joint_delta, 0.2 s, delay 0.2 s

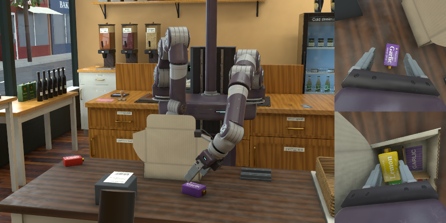R joints -23 37 25 128 52 -23 -116, 329 -149 72, 20 -25 -95, -98 0 -20, 48. L joints -4 61 35 37 -141 -69 -134, 515 21 81, -27 -57 -77, -90 44 -1, 80. Torso joints 783. Base. Camera 1959 244 593, -96 -22 -19, -22 98 -1

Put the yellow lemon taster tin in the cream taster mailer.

R487490537499460486557494 L500502499499500499500500 B500500500
